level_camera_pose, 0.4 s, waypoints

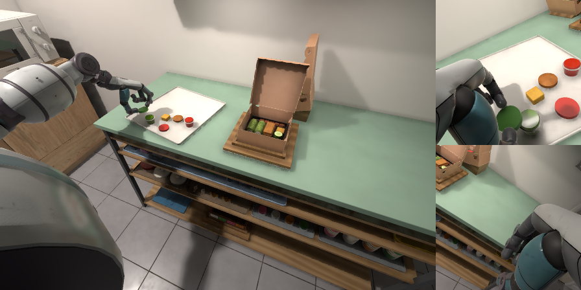R 433 247 7, 0 100 1, 37 -1 93, 22, tips 21 36 153, 30 80 154, 6 79 154. L -329 481 722, 24 96 -16, -61 3 -79, 21, tips 24 -29 133, 25 -86 135, 9 -55 81. Base. Head 44 44. Camera 539, 0 69 72, 100 0 0
R608562252500600501537499593022t500500500i500500500m500500500 L418620431524596484439503421021t500500500i500500500m500500500 B500500500 E500500

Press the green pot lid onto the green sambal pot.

L419621430525596484439503421017t500498499i500503499m500500501 E498496
